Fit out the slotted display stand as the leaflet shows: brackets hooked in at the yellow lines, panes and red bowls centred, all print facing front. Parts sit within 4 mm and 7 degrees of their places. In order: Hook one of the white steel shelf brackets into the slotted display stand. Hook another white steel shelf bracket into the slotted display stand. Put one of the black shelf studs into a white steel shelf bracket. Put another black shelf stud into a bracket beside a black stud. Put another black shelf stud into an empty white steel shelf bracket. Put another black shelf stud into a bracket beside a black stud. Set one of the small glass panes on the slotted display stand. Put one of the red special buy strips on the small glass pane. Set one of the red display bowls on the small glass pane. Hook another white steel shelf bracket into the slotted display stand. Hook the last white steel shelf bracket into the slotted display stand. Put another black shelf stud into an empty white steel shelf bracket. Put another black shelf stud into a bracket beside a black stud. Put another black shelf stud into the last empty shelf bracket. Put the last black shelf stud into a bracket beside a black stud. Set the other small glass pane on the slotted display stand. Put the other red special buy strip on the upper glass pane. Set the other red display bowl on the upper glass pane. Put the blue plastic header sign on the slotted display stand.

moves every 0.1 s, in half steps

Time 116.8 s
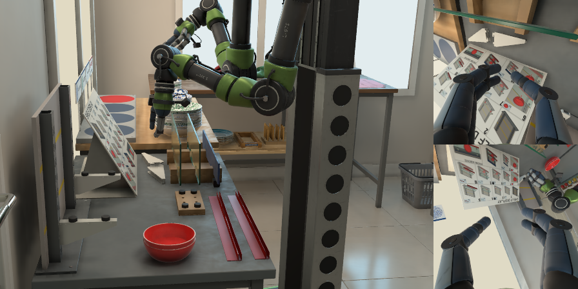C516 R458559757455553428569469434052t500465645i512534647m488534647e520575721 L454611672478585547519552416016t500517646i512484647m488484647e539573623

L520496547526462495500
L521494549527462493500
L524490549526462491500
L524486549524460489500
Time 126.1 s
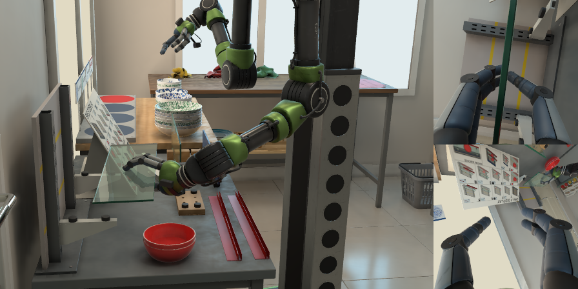C516 R458558757455553428569469434052t500465645i512534647m488534647e520575721 L444619589406491532493600506000t500509645i512493646m488493646e559574621

L416546487
L430538492
L446526495
L463518497
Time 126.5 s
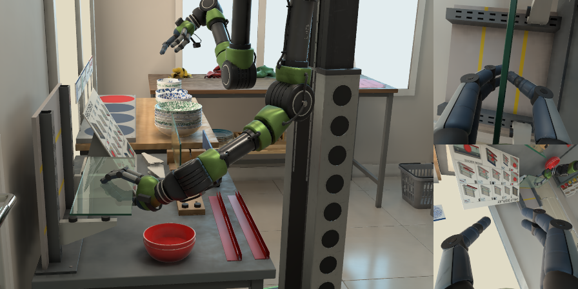C516 R458558757455553428569469434052t500465645i512534647m488534647e520575721 L430626586405488530488599503000t500509645i512493646m488493646e548575612

L479510498
L493504500500500500500
hold
hold
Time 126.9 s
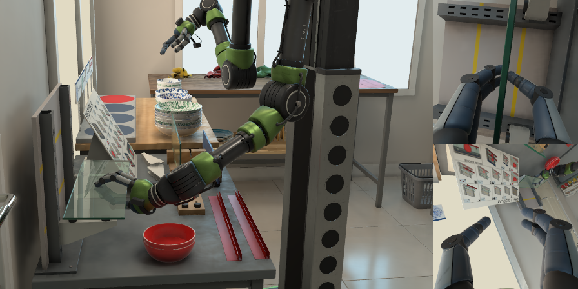C516 R458558757455553428569469434052t500465645i512534647m488534647e520575721 L428628586405488530488599503000t500509645i512493646m488493646e545574610

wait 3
L501496502
hold
hold
L494500499500498500500
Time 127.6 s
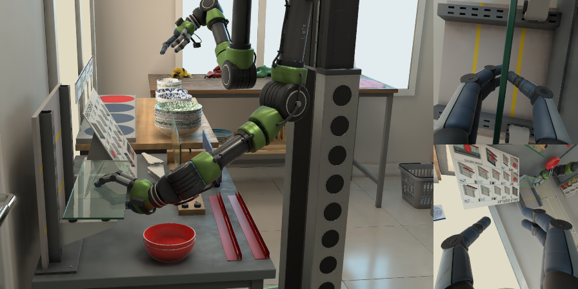C516 R458558757455553428569469434052t500465645i512534647m488534647e520575721 L427628586405488530489599503000t500509645i512493646m488493646e545574610

L486504498
L483508497500496497500
L486510498
L492510499
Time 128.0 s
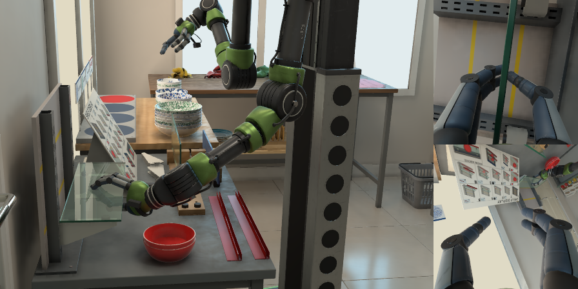C516 R458558757455553428569469434052t500465645i512534647m488534647e520575721 L425630586405489528490599503000t500509645i512493646m488493646e543574609

L497508500
L501504502
L503500500
hold
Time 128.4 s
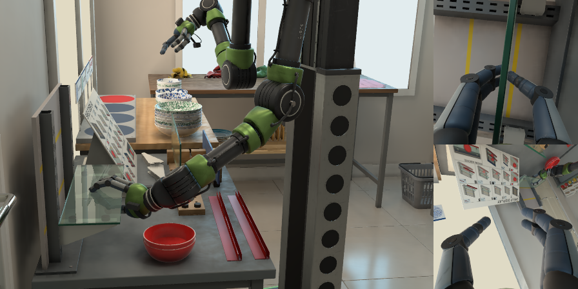C516 R458558757455553428569469434052t500465645i512534647m488534647e520575721 L424631586405489528490599503000t500509645i512493646m488493646e541574608

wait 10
Lt500475486m500523487
hold
hold
hold
hold
hold
hold
hold
L503500500t500484492i500512494m500514493
Lt500497499i500502499m500503499
Lt500501500i500499500m500499500
Lt500503500i500498500m500498500
Lt500503500i500497500m500497500
